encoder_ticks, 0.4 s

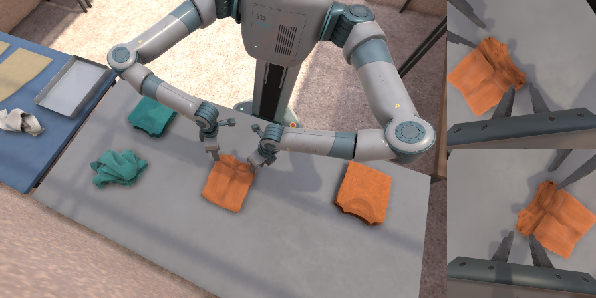R joints 87 31 -102 116 77 -73 -28, 538 -85 55, 8 10 -99, 90 41 12, 43. L joints 94 32 -112 117 78 -64 -32, 531 96 50, 9 -11 -99, -86 49 -13, 38. Torso joints 695. Base. Camera 863 146 979, -35 -21 -91, -39 92 -6
3039,2406,885,3363,2924,1219,1727,43,3113,2410,775,3384,2936,1319,1688,38,695,0,0,2048

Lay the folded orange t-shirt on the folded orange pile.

3004,2390,870,3348,2881,1238,1739,43,3083,2405,764,3370,2901,1333,1693,38,695,0,0,2048
